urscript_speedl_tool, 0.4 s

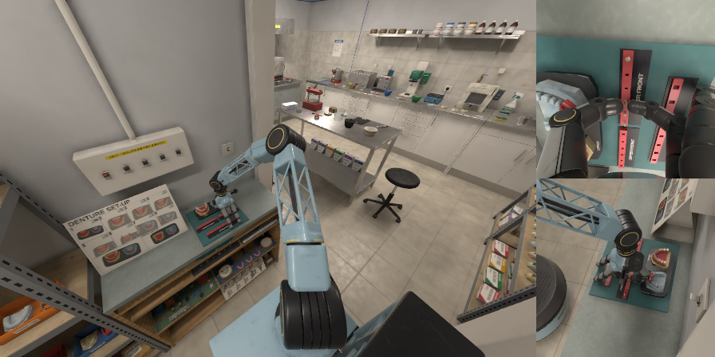R -270 894 744, -3 100 4, 62 6 -78, 5, tips 0 -16 157, 30 117 163, 0 12 160, -30 125 157. Camera 914, 0 64 77, 100 0 0

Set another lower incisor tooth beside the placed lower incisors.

speedl(in_tool([0.000, 0.000, 0.005, 0.00, -0.01, -0.01]), a=5)
rq_move(255)
set_thumb([0.000, 0.012, 0.000])
set_index([0.000, 0.010, -0.008])
set_middle([0.000, -0.012, 0.000])
set_ring([0.000, 0.000, 0.000])
